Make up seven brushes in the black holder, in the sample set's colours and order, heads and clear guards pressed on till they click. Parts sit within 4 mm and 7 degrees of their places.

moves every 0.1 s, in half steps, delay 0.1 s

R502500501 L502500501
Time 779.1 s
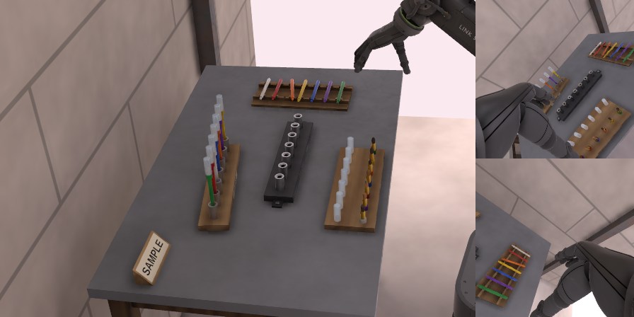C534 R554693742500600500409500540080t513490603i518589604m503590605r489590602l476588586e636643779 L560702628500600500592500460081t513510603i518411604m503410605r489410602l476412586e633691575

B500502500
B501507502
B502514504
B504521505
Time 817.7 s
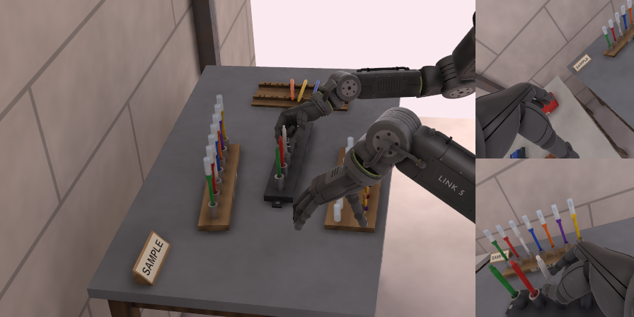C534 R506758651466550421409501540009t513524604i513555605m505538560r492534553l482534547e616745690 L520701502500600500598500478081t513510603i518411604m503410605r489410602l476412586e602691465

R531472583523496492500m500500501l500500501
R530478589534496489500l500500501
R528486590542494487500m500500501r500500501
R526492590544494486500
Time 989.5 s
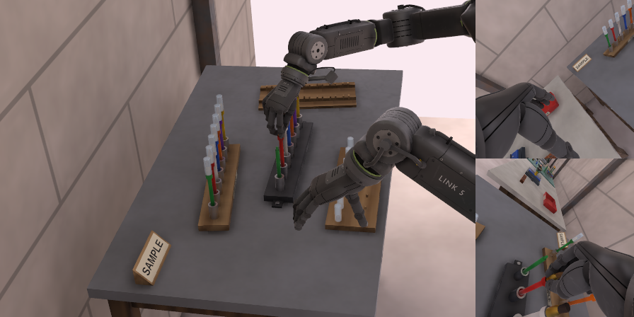C534 R503744639486599496438488423001t511532604i520545606m505545604r492536547l482535543e583714700 L520701502500600500598500478081t513510603i518411604m503410605r489410602l476412586e602691465

R502502501t501505498i500497499m500498499
Rt500499500i500501500m500501500
Rt500499500
Rt500498500i499502500m500502500
Rt500498500i499502500m500503500
Rt500494500i500507499m500507500r500499501l500500501
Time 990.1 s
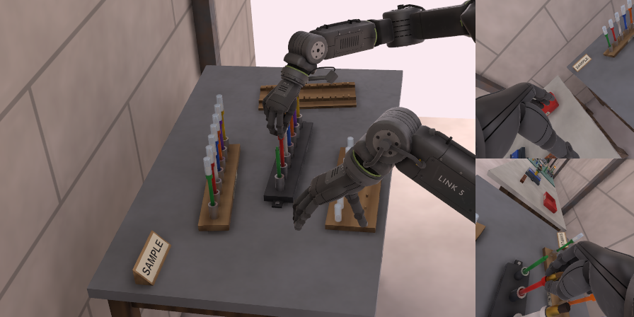C534 R503744639486599496438488423005t511530604i520548606m504547604r492536547l482535543e583714700 L520701502500600500598500478081t513510603i518411604m503410605r489410602l476412586e602691465

Rt501491500i500511499m500511501r500499504l501498502
Rt501494500i500509499m501509501r500499503l500498504
Ri500504500m501504501r500498503l500499503
R500496500r500498503l500500502
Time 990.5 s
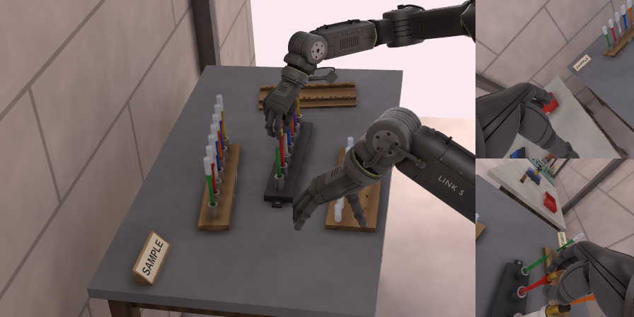C534 R503744639487599496438488423022t512522604i520557605m505557605r492535550l482533545e583714700 L520701502500600500598500478081t513510603i518411604m503410605r489410602l476412586e602691465

R501470502i500499500m500499500l500500501
R504440501i500499500l500500501e492468508
R518416506499500498500r500500502l500500501
R537414513r500501502l500500503
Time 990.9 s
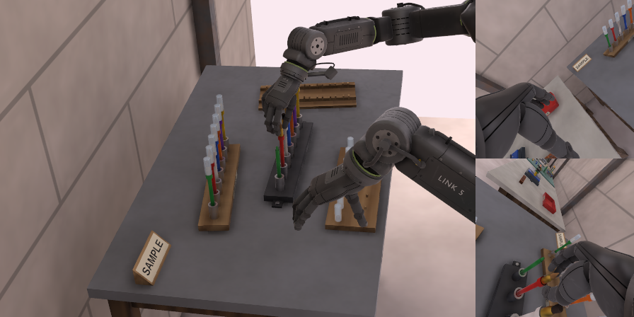C534 R503740639486599496438488423022t512522604i520557605m505557605r492533553l482533547e582712700 L520701503500600500598500478081t513510603i518411604m503410605r489410602l476412586e602691465

R569448525501500496500
R598494534502500493500
R614532540502498491500
R619552543502498491500
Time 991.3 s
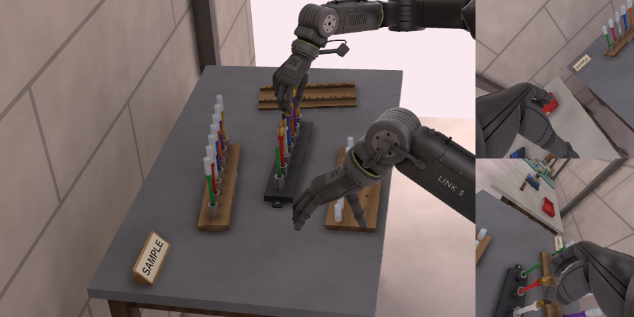C534 R513730642488599497437490423022t512522604i520557605m505557605r492534555l482533550e588707706 L520702502500600500598500478081t513510603i518411604m503410605r489410602l476412586e602691465

R619562541503500489500
R619568541503500489500
R616572539503500489500
R612576538502498491500
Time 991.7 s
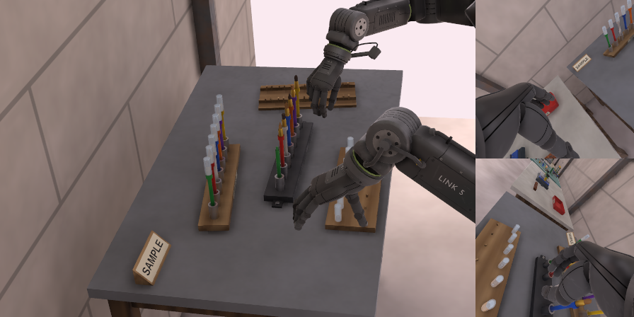C534 R533739649493600498437494423022t512522604i520557605m505557605r492534555l482533550e606706715 L520701503500600500598500478081t513510603i518411604m503410605r489410602l476412586e602691465

R607578535502498491500
R598578534502500491500
R582574528
R561566521501500496500
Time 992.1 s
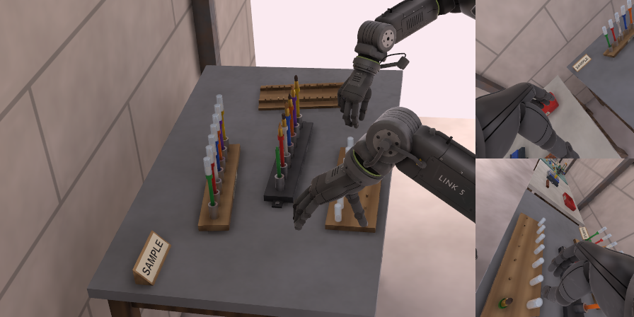C534 R551752656498600499437498422022t512522604i520557605m505557605r492534555l482533550e624701719 L520701503500600500598500478081t513510603i518411604m503410605r489410602l476412586e602691465

R537544513
hold
hold
hold
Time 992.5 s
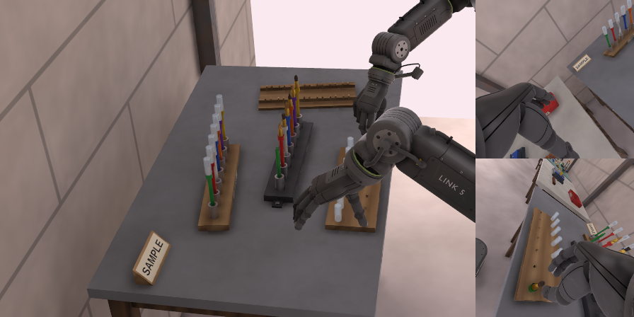C534 R559760659500600500437499422022t512522604i520557605m505557605r492534555l482533550e630698720 L520701503500600500598500478081t513510603i518411604m503410605r489410602l476412586e602691465

hold
R500520500
R498538501
R500550500
R500552500
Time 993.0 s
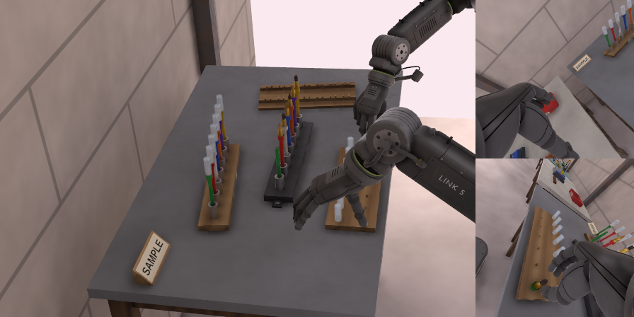C534 R559763659500600500437500422022t512522604i520557605m505557605r492534555l482533550e630699720 L520701503500600500598500478081t513510603i518411604m503410605r489410602l476412586e602691465

R502546499
R502536499
R500522500
hold
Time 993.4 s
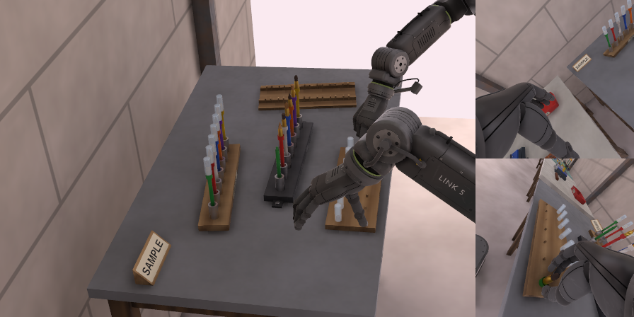C534 R559771659500600500437500422022t512522604i520557605m505557605r492534555l482533550e629703719 L520701503500600500598500478081t513510603i518411604m503410605r489410602l476412586e602691465

hold
Rt500502500i500498500m500498500
Rt500504500i500496500m500495500
Ri500496500
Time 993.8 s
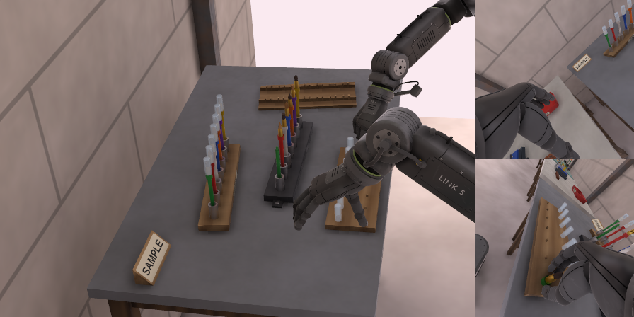C534 R559772659500600500437500422020t512523604i520556605m505556605r492534555l482533550e628704719 L520701503500600500598500478081t513510603i518411604m503410605r489410602l476412586e602691465

Rt500503500i500496500m500495500
Rt500503500i500496500m500495500
R502502499t500503500i500496500m500495500
Rt500503500i500495500m500495500
